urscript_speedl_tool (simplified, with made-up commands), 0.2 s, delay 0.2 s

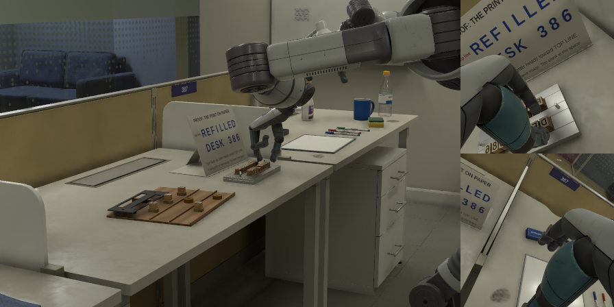R 331 268 2579, 0 100 0, -81 0 59, 119, tips 21 -14 152, 30 130 154, 6 130 155. L 114 500 2356, 2 100 -2, 92 -2 -38, 12, tips 22 -35 153, 23 -81 155, 9 -55 83. Base. Camera 555, 0 20 98, 100 0 0

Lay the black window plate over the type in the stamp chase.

right: speedl(in_tool([0.000, 0.000, 0.000, 0.00, 0.00, 0.00]), a=5)
right: rq_move(0)
right: set_thumb([0.000, 0.000, 0.000])
right: set_index([0.000, 0.000, 0.000])
right: set_middle([0.000, 0.000, 0.000])
left: speedl(in_tool([-0.215, -0.075, -0.044, 0.02, 0.00, 0.00]), a=5)
left: rq_move(229)
left: set_thumb([0.000, 0.000, 0.000])
left: set_index([0.000, 0.000, 0.000])
left: set_middle([0.002, 0.005, 0.006])
set_base([0.000, 0.000, 0.00])
